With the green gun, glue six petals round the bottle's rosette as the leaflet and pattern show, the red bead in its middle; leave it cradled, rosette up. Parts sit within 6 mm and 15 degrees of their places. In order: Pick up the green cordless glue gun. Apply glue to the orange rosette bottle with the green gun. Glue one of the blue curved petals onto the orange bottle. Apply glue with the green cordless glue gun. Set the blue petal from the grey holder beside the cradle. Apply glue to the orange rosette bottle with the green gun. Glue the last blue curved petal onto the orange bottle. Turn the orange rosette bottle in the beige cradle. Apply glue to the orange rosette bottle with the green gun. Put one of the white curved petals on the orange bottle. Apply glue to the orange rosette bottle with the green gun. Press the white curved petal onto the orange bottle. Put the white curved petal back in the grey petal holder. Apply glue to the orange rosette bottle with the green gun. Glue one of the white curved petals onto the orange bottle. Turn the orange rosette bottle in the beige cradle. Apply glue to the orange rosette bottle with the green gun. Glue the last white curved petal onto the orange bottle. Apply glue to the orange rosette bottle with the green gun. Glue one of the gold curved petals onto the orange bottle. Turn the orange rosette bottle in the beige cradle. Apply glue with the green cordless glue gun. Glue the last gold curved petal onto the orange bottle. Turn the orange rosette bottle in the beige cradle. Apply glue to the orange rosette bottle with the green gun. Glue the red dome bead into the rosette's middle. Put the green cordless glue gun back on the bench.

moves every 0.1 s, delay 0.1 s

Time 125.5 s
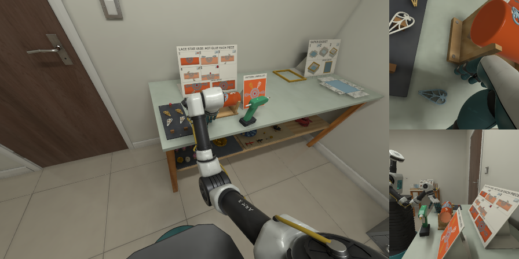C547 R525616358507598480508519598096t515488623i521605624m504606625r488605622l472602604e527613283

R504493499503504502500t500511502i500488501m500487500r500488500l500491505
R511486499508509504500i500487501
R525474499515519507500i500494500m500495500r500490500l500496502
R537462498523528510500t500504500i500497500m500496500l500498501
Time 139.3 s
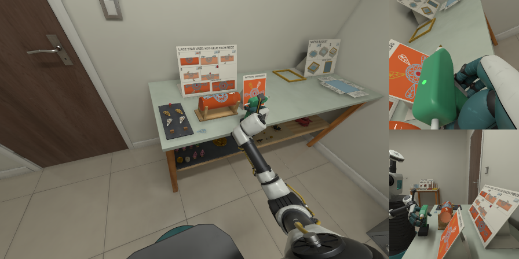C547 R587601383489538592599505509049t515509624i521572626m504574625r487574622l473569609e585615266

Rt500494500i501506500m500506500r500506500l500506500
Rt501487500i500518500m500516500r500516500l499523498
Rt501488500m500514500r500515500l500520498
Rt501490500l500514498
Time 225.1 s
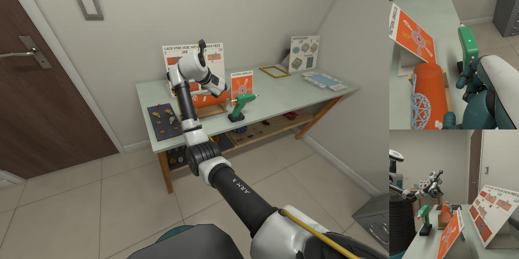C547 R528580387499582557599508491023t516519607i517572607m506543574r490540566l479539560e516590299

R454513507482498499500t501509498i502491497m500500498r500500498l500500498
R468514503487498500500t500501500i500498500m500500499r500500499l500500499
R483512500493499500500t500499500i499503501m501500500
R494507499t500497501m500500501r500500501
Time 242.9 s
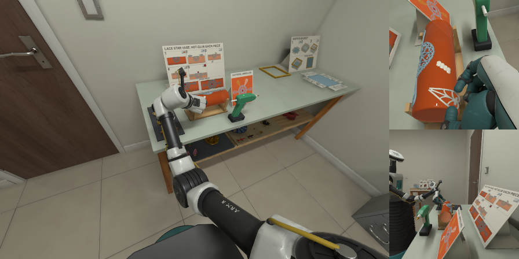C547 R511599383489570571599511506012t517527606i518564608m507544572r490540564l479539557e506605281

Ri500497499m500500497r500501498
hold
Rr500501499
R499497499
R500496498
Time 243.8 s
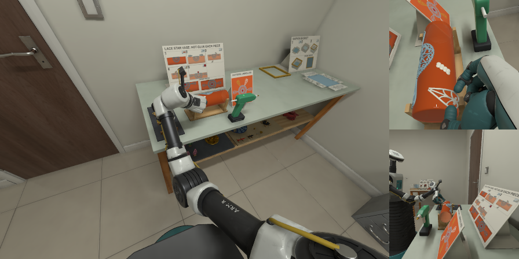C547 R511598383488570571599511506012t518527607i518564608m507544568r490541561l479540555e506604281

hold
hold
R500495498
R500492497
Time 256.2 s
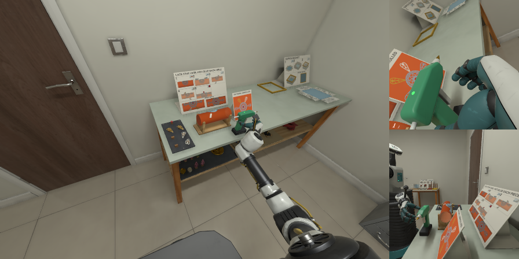C543 R585618392479534591598504521074t515502624i521591625m504592625r487592621l472593608e584619266

hold
hold
hold
R499499502501501500500
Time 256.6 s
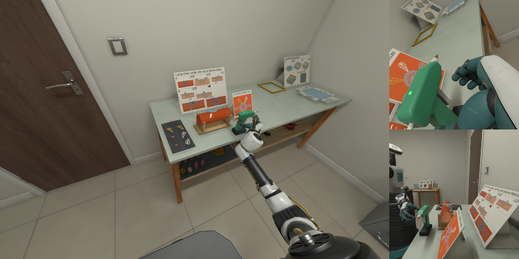C543 R586619393479534592598504521074t515502624i521591625m504592625r487592621l472593608e584620267

R498499504
R497501508500502500500
R497502510500503499500
R497502512
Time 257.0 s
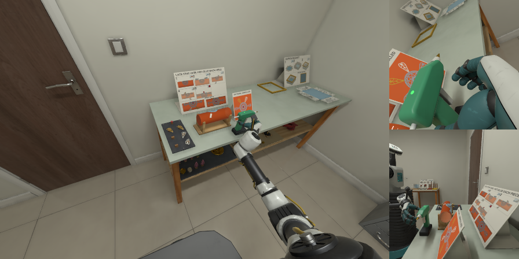C543 R585620396482534592598503518074t515502624i521591625m504592625r487592621l472593608e579621270

R496503513
R496503513500501500500
R496503513
R497502510
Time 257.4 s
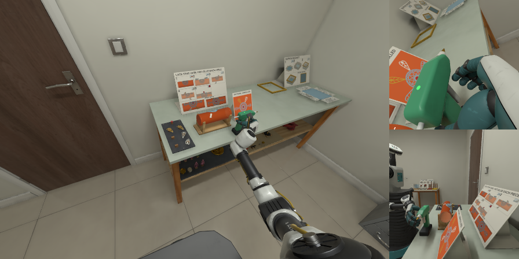C543 R584622402483534593599503517074t515502624i521591625m504592625r487592621l472593608e573621275

R498501507
hold
R499498500
hold
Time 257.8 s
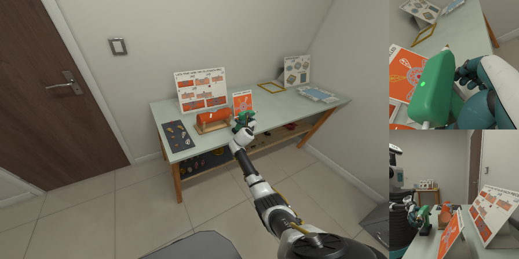C543 R584623404483534593599503517074t515502624i521591625m504592625r487592621l472593608e572620277

Rt500507500i500494500m500495500r500495500l500496501
hold
Rt500506500i500494500m500495500r500495500l500495501
R500498499t500501500i500494500m500495500r500495500l500493500
Ri500494500m500495500r500495500l500494500
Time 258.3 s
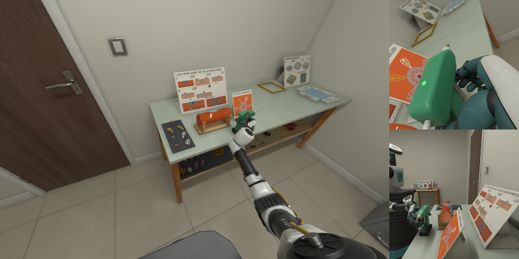C543 R584623404483534593599503517063t515507624i521585625m504587625r487586621l472588609e571620277

Ri500495500m500495500r500495500l500495500
Ri500495500m500495500r500495500l500494500
Ri500495500m500495500r500495500l500494500
Ri500495500m500495500r500495500l500494500
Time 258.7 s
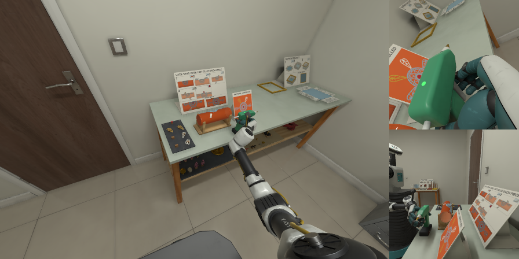C543 R584623404483534593599503517058t516506624i521578625m504580625r487580621l472579609e571620277

Ri500495500m500495500r500495500l500494500
Ri501500500m500495500r500495500l500494500
Ri500501500m500495500r500495500l500495500
Rm500495500r500495500l500495500
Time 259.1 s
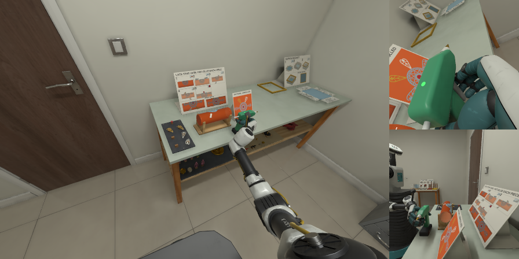C543 R584623404483534593599503516054t516506624i521575625m504575625r487574621l472572609e571620277

Rt500507501i500497500m500500499l500501500
Rm500501500l500502500
Rt500508500i500497500m500500499r500499500l500502500
hold
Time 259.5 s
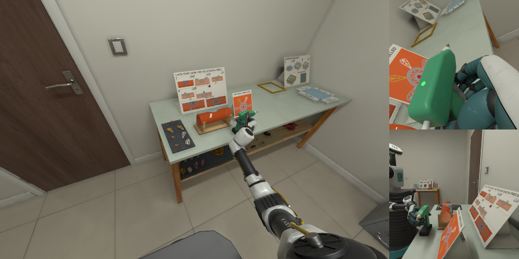C543 R584623404483534593599503517052t516508625i521574625m504574625r487571622l472571609e572620277

Rm500499500
Rt499505500i500497500
hold
R500496499
R500493499
R500486499
R498479498501499500500
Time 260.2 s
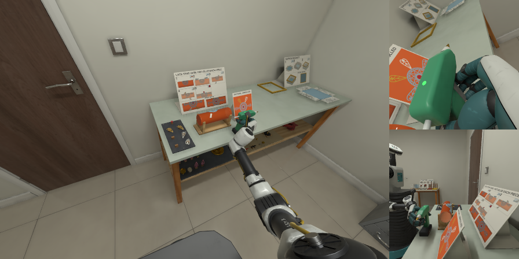C543 R584622404484534592599503516050t514509624i521573626m504574625r487571622l472571609e572620277

R494475496500497501500
R488476493498493503500
R478480489495488505500t502505500i500498499r501498499
R470486485492483506500
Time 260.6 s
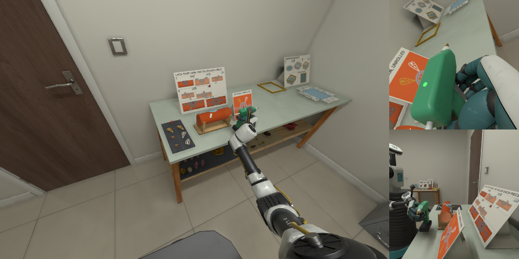C543 R582615403479534591598505521050t514509624i521573626m504574625r487572622l472571609e574619277

R464492482491479507500
R461493482490477507500
R460494481490475507500
R460494481489475507500
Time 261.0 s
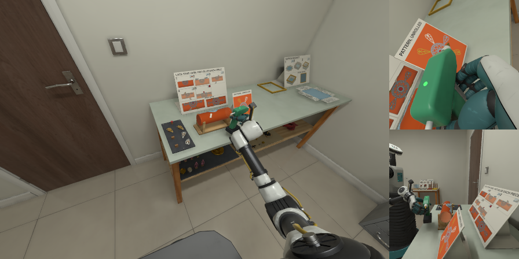C543 R568612397453541578588518544050t515509624i521573625m504574625r488571621l472571609e580618274

R461495479489475506500
R461494479490475506500
R462494479490475507500t503504500r500499500
R463494478490476507500
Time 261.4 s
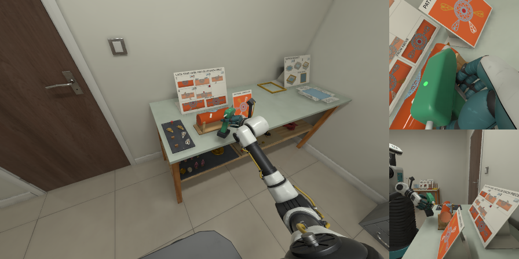C543 R549611387424545548564534569049t515509624i521573625m504574625r488572621l472571609e589612274

R465495478491476507500
R467496478492478507500
R473501482494482507500
R481506487495487505500
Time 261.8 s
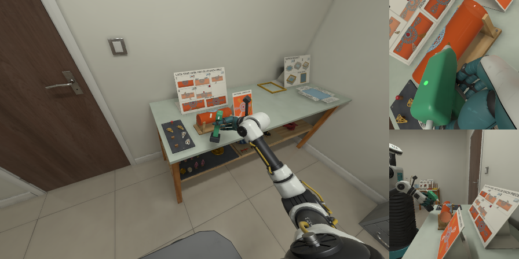C543 R536610379411541520540546579049t516510624i521574625m504574625r487572622l472571609e591609276

R490509493497493503500
R496507497499497501500
R499504498
hold
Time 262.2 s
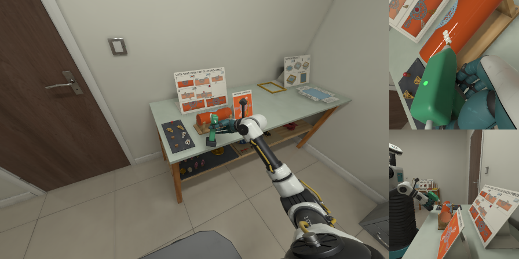C543 R531613375408537508528551581049t516510624i521574625m504574625r487572622l472571609e590610276

hold
hold
R499499500499500500500
R497501501
R496504503
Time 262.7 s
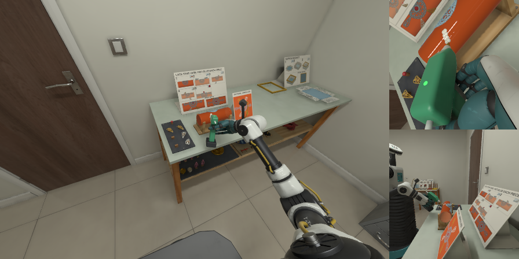C543 R531614375408537508527551581049t516510624i521574625m504574625r487572622l472571609e590610276

R495505504
R495504503
R496502502499501500500t500504500
R498500500
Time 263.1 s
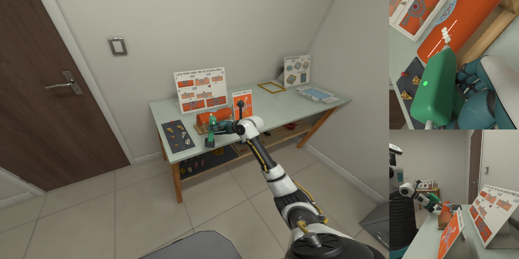C543 R529617377408537507527552581049t516510624i521574625m504574625r487572622l472571609e586613277

hold
hold
hold
Rt502507500i500496500m500497500r500497499
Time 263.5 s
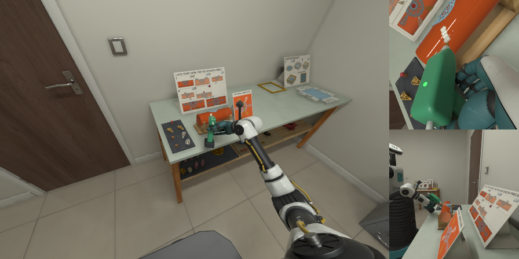C543 R529617377407537508528553580049t515510624i521574625m504575625r487572622l472571609e585613277

Rt503512499i499493499m500496499
R500497500t503513499
R500496501t503514499i500491499m500493499r501497499l500496500
R500494502501499499500t502513499i500490499m500493499
R500494502m500492499l500496500
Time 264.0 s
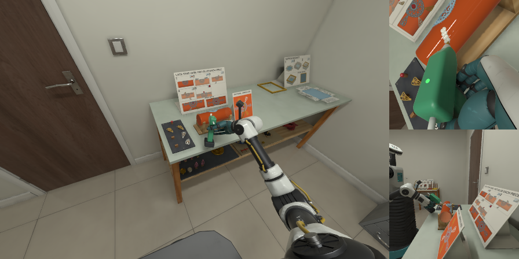C543 R529617378408537508528553580042t516515624i521571625m504573625r487571621l472571609e585613278

R500494502t501513498i500491498r500497500l500497500
R500495502
R500494502
R500495502t502514498m501494498r500496499
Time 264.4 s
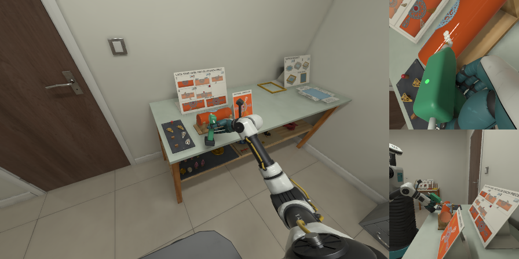C543 R529616379408538507528552581041t515514624i521570625m503571626r487570621l472566609e584612279

R500495502
R500495503
R500495503
R500495503
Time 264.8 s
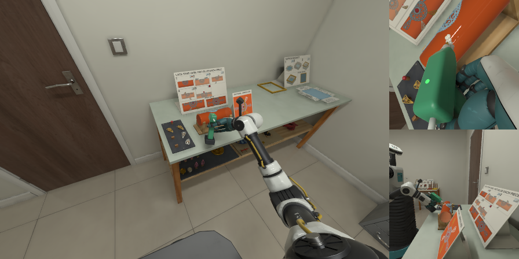C543 R529615380408538507528552581041t516514624i521569625m504571625r487569621l472566609e583612280

R500495503
R500495503
R500496503
R499496503
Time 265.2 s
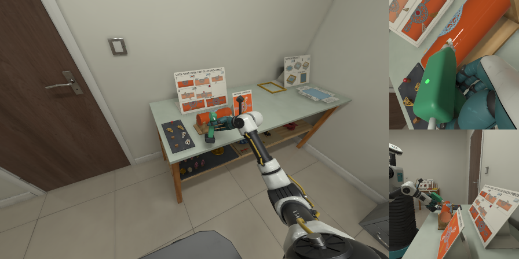C543 R530614382408538507528552581041t516514624i521569625m504571625r487569621l472566609e582611282

R499496503
R500497502
R500497501
hold
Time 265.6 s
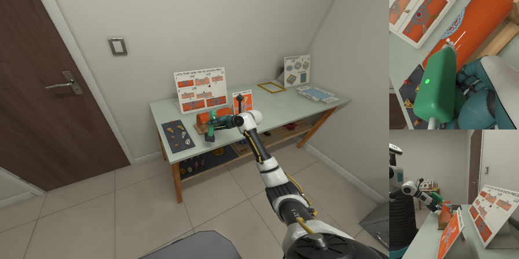C543 R530613384408538507528552581041t516514624i521569625m504571625r487569621l472566609e581611283

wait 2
R500497498t501507499i500496499m500497499r501499500
R500496497t501500500i500499500m500499500r500499500
R501493495t500498500i500502500m500502500r500502500l500502500
R502490493500501500500t500497500i500504500m500504500r500504500l500505500
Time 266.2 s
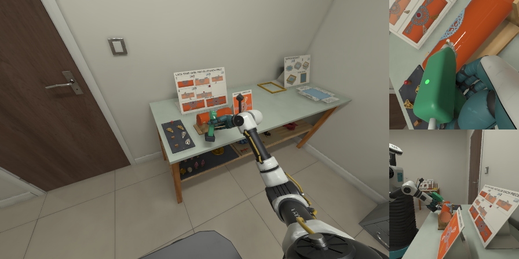C543 R530613384408538507528552581044t516512624i521571626m504572626r487570622l472566609e581611283

R509489495502505498500l500504500
R517490500503509496500
R528494509505515494500
R536500516506520493500t501501500
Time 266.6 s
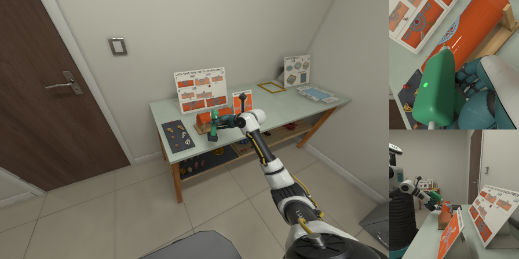C543 R534610383409540514534549580051t515509624i521575626m504576626r487575622l472570609e585610281

R543504520508523492500t502501500
R545505521509524492500i500498499m500498499r500498499
R546505521509525492500
R546505520509525493500i500497499
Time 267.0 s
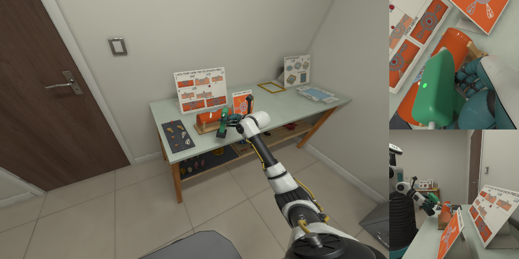C543 R553612393425546547564535569051t516509624i521575625m504576625r487574621l472570609e586612277

R548505520510525492500i500497500
R549505519511524492500t500505501i499500501r501500500l501507500
R550505519511524492500t499507500i499500500l501503500
R551506519510524491500
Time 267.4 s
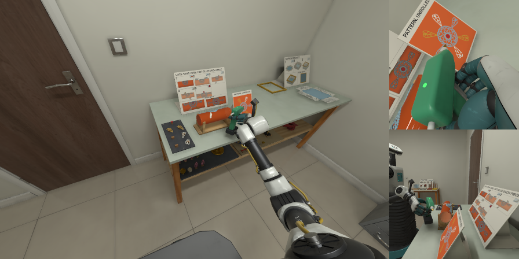C543 R570615401446545571584521550051t516509624i521575625m504575625r487574621l472571609e583614277

R547508517509522491500t500504500
R539510514508519493500m500499500r500500501
R527513508505513495500t501502500
R515513504503507497500t501503500r500499500
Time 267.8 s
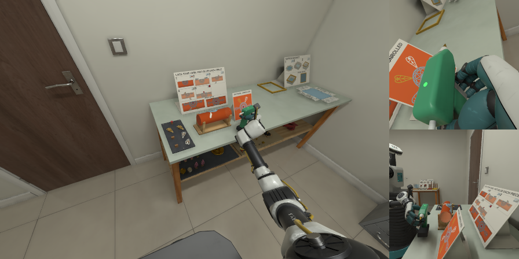C543 R590618408474540588596506526049t515512624i521576625m504576625r487575622l473573609e577615281

R506510501r500498499
R502505499
R500503498t499501500i500499500m500499500r500500501
Rt499498500i500502500m500502500r500503501l500501500
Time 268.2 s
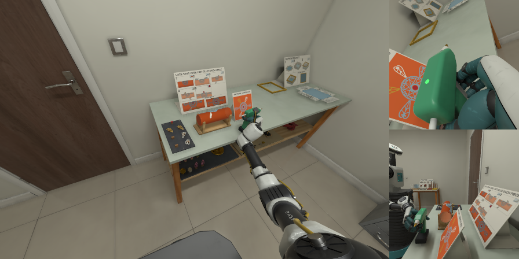C543 R595623410480538590598503520049t516512624i521576625m504576625r487574621l473573609e576615282

R499500499t499496500i500504500m500504500r500505501l500504500
R499499499500501500500t500494500i500506500m500506500r500506500l500506500
Rt500488500i500513500m500514500r500515499l500517499
Rt500491500i500512500m500511500
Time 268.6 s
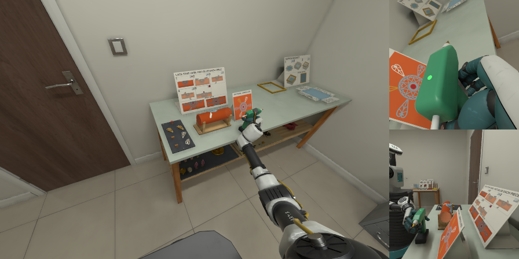C543 R595624410481538590598503520056t515509624i521579625m504580626r487579622l473576609e575615282

Rt500496500
Rt500501500
hold
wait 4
R500497497
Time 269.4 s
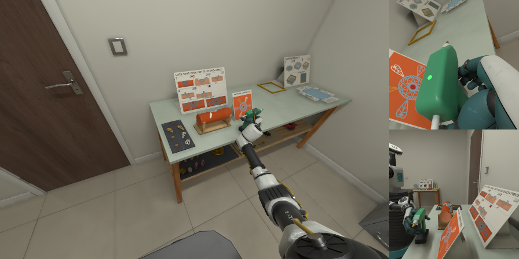C543 R595624410481539590598503519074t515502625i521591625m504591625r487592621l473591608e575615282

R501496493
R502495488
R504491481
R505488476
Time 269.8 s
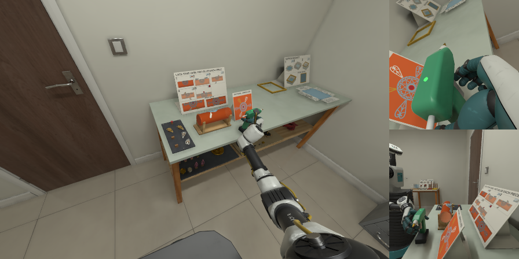C543 R595623407481539590598503519074t515502625i521591625m504591625r487592621l473591608e577616280

R504486478
R502487483
R501491491
R500495496
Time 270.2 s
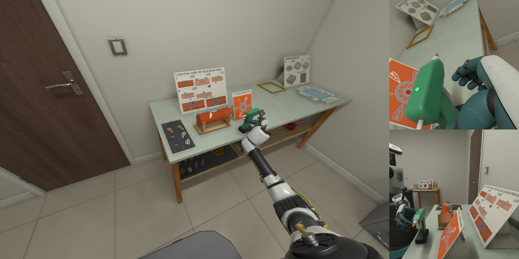C543 R597619399481538590598503519074t515502625i521591625m504591625r487592621l473591608e586615273

hold
R499498499
hold
Ri500501501m500499500
Rt500497500i499505501m500487497r500493500l500499501
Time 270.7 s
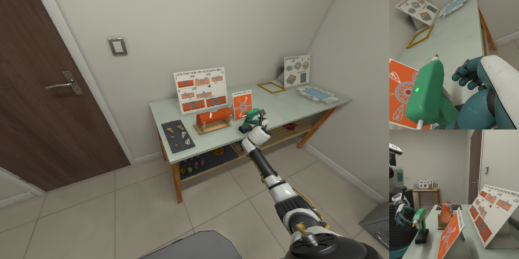C543 R597618399481539590598503519074t515502625i521591625m504591625r487592621l473591608e586615273

Rt500491500i497509500m501465482r501468490l501484502
Rt500488499i495511498m502459463r502451467l506455490
Rt500489498i496509498m502469455r503459450l507449464
Rr502481460l504469452
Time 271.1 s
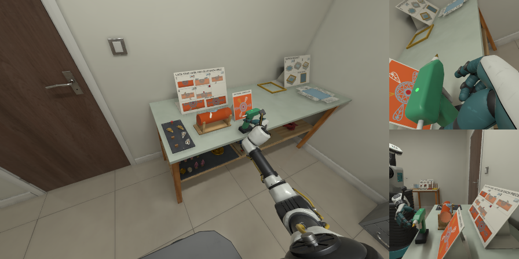C543 R597618399481539590598503519070t515492624i517602625m505551598r489549600l477557606e586615273

Rr501497478l501492466
Rm500499495l499503486
Rm500500498r500501497l501500497
R498496497498498498500t500515502i499488502r500500498l500500497
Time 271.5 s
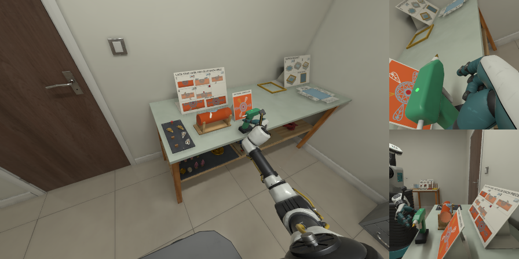C543 R597618399481539590598503519072t515488623i516606624m506543575r490540568l478539563e586615273

R495494495495495494500t500517499
R490491491490489486500t500515497i500487499r500500499
R483487487484482478500t500510491i500489492
R476484482480476471500t501512484i500488486
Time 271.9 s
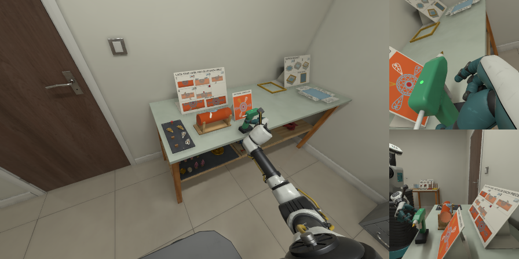C543 R593617396477554581594490533044t515507620i515588623m506544574r490540566l478539560e591613271

R470482477478471467500t501511486i501489484
R465483475478468465500t501511491i502490490
R461484474479464465500t500503497i501497495
R453490477482461468500t500504499i500496499
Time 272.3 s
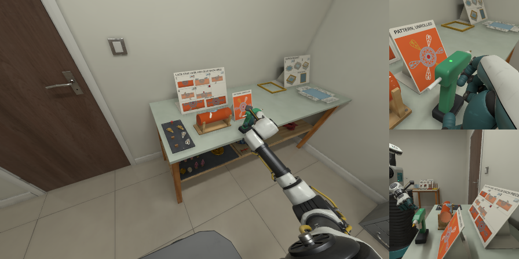C543 R582612388480581555567471568026t516519607i516576608m506544574r490540566l478539560e596608270

R444497483486459474500t500501499i500497499l501500499
R436506489489458480500t500509498i501490497m500500498r500500498l501501498
R430512493492456484500t500501500i500497500m500500499r500500499l500500499
R428516494494454486500t501508498i501492498m500500498r500500498l500501498
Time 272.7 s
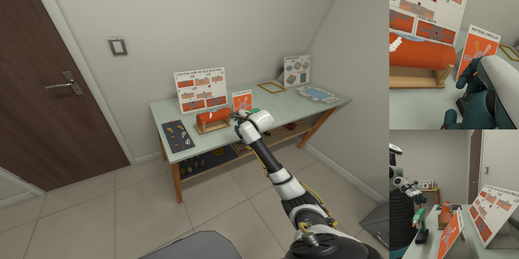C543 R560614381487595529509473596017t516524605i517569606m506544573r490540565l479539559e591610275

R428518493495453487500t500497501i499504502m500500501r500500501l500500501
R427518491497451487500
R427519490499449489500m500500502
R429519489501449490500r500500501
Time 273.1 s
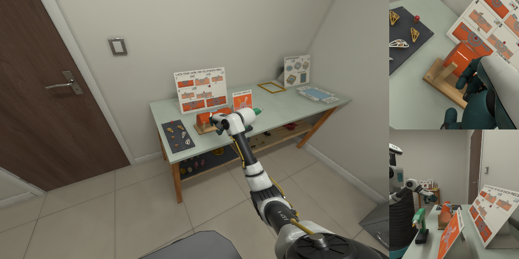C543 R532621378491598515445482582019t516523606i517571607m506544574r490540565l479539559e569617283

R431520488502448492500
R438520488503452493500t500499500
R449520489504460496500
R465517491503473498500
